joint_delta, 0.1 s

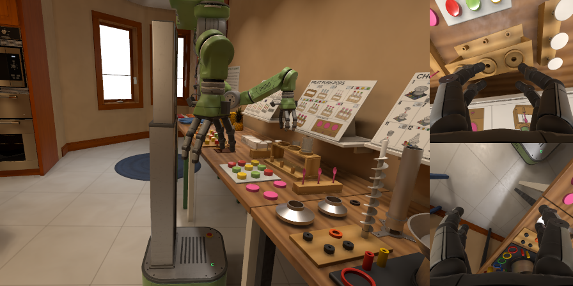R joints 92 -19 82 51 116 153 -21, 67 -603 238, 0 0 -100, 71 70 0, 126, tips 18 -74 147, 18 74 147, -18 74 147, -18 -74 147. L joints -29 13 27 82 111 157 48, 502 -30 209, 9 -4 -100, 3 100 -3, 56, tips 19 36 146, 18 -36 146, -18 -36 146, -18 35 146. Torso joints 791. Base. Camera 18 -1222 415, 9 97 -24, 100 -8 5

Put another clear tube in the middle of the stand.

R500500499501500499501500i500500500m500500500 L549405543567491507438501t500500500i500500500m500500500r500500500 B500500500
